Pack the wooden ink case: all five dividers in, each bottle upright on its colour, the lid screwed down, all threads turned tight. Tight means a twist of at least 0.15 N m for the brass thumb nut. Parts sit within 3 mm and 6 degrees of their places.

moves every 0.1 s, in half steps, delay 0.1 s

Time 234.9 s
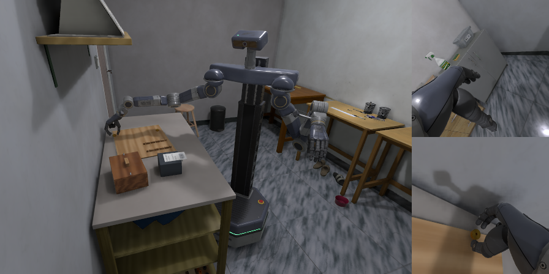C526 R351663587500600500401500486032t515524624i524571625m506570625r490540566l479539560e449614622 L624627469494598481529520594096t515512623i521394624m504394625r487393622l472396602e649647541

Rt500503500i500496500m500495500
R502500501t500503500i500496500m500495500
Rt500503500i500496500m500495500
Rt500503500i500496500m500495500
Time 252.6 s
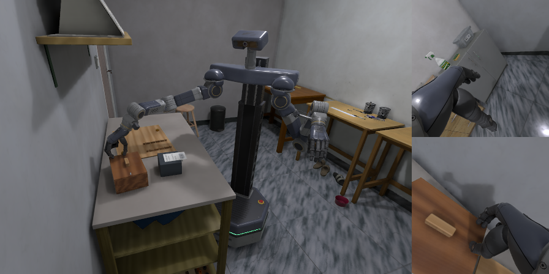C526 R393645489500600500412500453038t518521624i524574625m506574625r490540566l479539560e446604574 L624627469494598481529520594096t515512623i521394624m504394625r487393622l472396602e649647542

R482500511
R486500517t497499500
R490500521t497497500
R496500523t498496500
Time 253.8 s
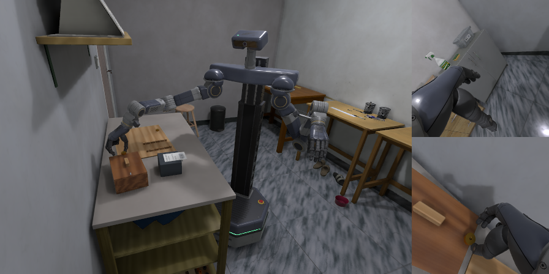C526 R394645497500600500412500452043t513516624i524574625m506574625r490540566l479539560e444607583 L624627469494598481529520594096t515512623i521394624m504394625r487393622l472396602e649647542

R512498484t503501500
R507498480t502502500
R500498479t502503500
R493498481t501504500
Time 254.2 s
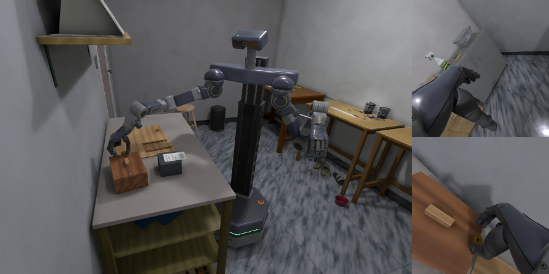C526 R396645493500600500412500452044t516515625i524574625m506574625r490540566l479539560e445606579 L624627469494598481529520594096t515512623i521394624m504394625r487393622l472396602e649647542

R488500487t500505500
R482500493t499505500
R479498497
R478498504t497503499
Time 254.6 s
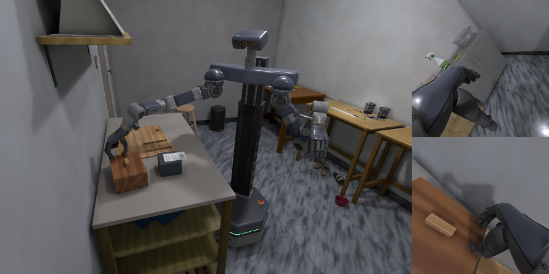C526 R393645489500600500412500453040t518518625i524574625m506574625r490540566l479539560e446604574 L625627469494598481529520594096t515512623i521394624m504394625r487393622l472396602e649647542

R480498511
R481500518t495502499
R487500524t495500500
R495500527t495498500
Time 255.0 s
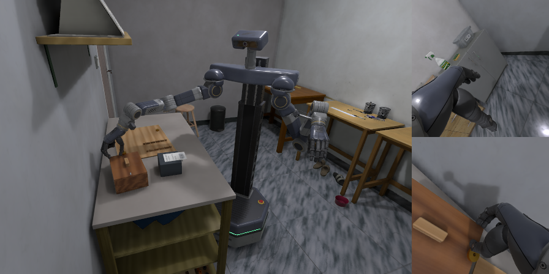C526 R389645491500600500412500453035t517523624i524574625m506574625r490540566l479539560e445604575 L624627469494598481529520594096t515512623i521394624m504394625r487393622l472396602e649647542

R503502527t496496501
R509500523t497495501
R517500517t499495501e494504519
R521498513t500496500e496502517
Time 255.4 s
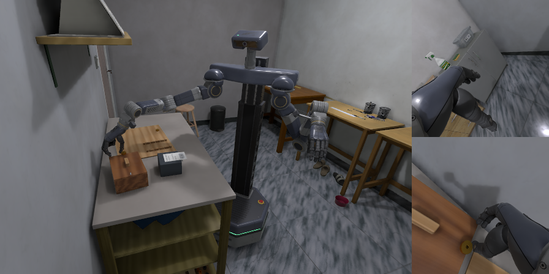C526 R389645496500600500412500453038t512521624i524574625m506574625r490540566l479539560e444606581 L624627469494598481529520594096t515512623i521394624m504394625r487393622l472396602e649647542

R522498506t502498500
R521500500t503499500
R521500494t504500500
R518498489t504501500
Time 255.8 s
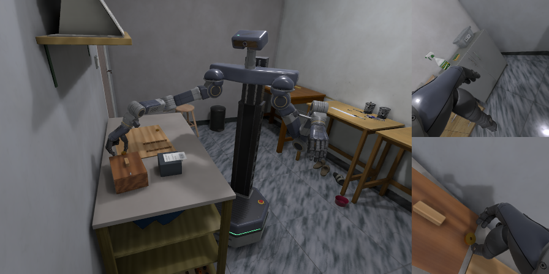C526 R394645497500600500412500452041t513518624i524574625m506574625r490540566l479539560e444607583 L624627469494598481529520594096t515512623i521394624m504394625r487393622l472396602e648647542

R513498482t504502500
R508498478
R501496477t503504500
R493496481
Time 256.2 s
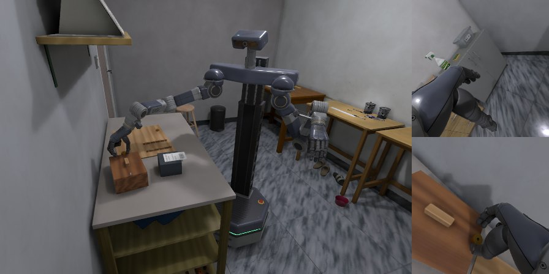C526 R396645493500600500412500452043t515516625i524574625m506574625r490540566l479539560e445606579 L624627469494598481529520594096t515512623i521394624m504394625r487393622l472396602e648647542

R486498485t501505499
R481500491
R479500497t499503499
R478498504t498502500
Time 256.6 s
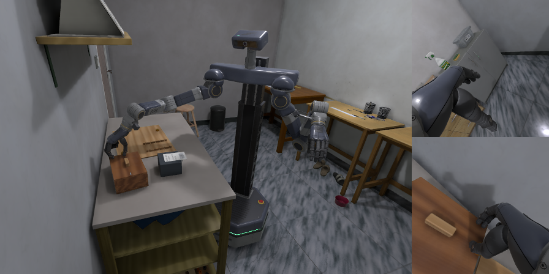C526 R393645489500600500412500453038t519521624i524574625m506574625r490540566l479539560e446604574 L624627469494598481529520594096t515512623i521394624m504394625r487393622l472396602e648647542

R480498511t496501500
R483500517t496500500
R489500522t495498500
R496500526t496497501
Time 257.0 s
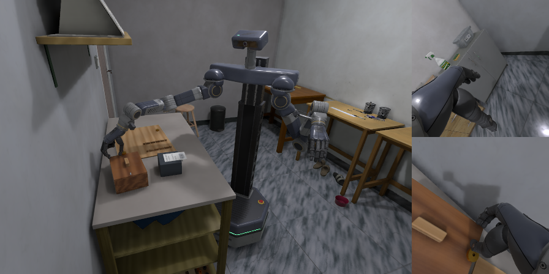C526 R389645491500600500412500453035t517524624i524574625m506574625r490540566l479539560e445604575 L624627469494598481529520594096t515512623i521394624m504394625r487393622l472396602e648647542

R505500525t496495501
R510500525t497494501
R517500517t499494500e494504522
R521500513t500495500
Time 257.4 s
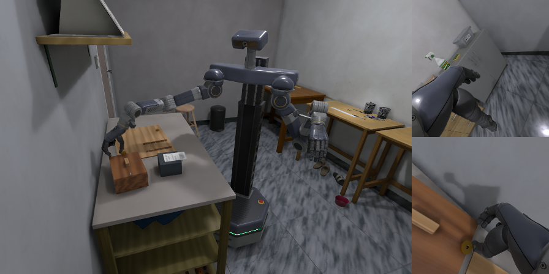C526 R389645496500600500412500453038t512520624i524574625m506574625r490540566l479539560e444606581 L624627469494598481529520594096t515512623i521394624m504394625r487393622l472396602e649647542

R522498506t502499500
R521500500
R521498494t503502500
R519498487
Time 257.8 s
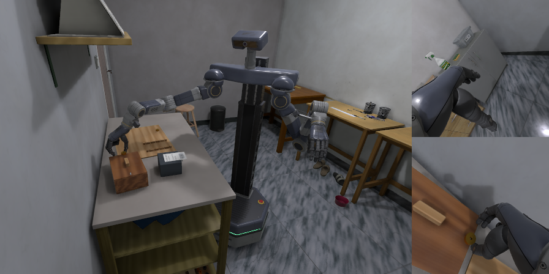C526 R394645497500600500412500453041t513518624i524574625m506574625r490540566l479539560e444607583 L624627469494598481529520594096t515512623i521394624m504394625r487393622l472396602e649647541

R516498482t503502500
R511498478t504503500
R503498476
R493498478t503504500
